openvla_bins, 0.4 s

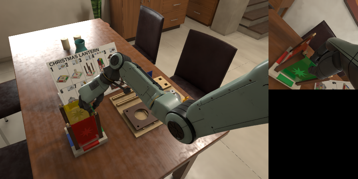R -195 83 795, -20 61 77, -85 28 -44, 0, tips 19 47 148, 31 64 151, 8 65 150, -13 51 67. Base. Camera 809, 1 -72 -69

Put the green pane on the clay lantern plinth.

128 125 125 128 128 128 7 127 123 129 128 133 129 128 131 129 128 128 128 128 128 128
